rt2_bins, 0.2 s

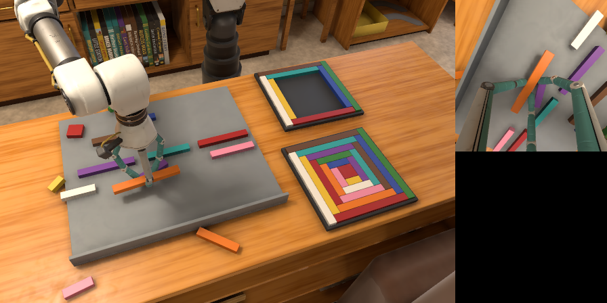R 609 -404 55, 0 0 -100, -100 -7 0, 28, tips 0 -16 200, 20 12 199, -19 12 199. Base. Camera 1135 -415 776, -58 24 -78, 33 94 4

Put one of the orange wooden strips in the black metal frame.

0 120 164 132 130 128 127 235 128 128 128 128 128 128 128 128 128 128 128 128
